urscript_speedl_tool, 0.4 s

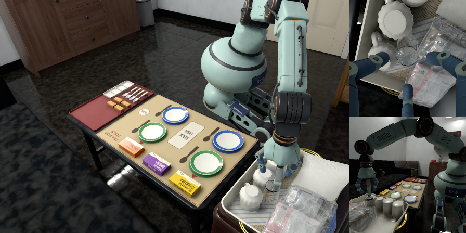R 247 640 501, 0 100 -1, 68 0 -74, 62, tips 0 -39 147, 34 19 147, -34 19 147. Base. Camera 1240, -5 62 79, 100 8 0

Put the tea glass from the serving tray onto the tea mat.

speedl(in_tool([0.006, -0.005, 0.079, 0.00, 0.00, -0.20]), a=5)
rq_move(145)
set_thumb([0.000, 0.000, 0.000])
set_index([0.000, 0.000, 0.000])
set_middle([0.000, 0.000, 0.000])
set_base([0.000, 0.000, 0.000])
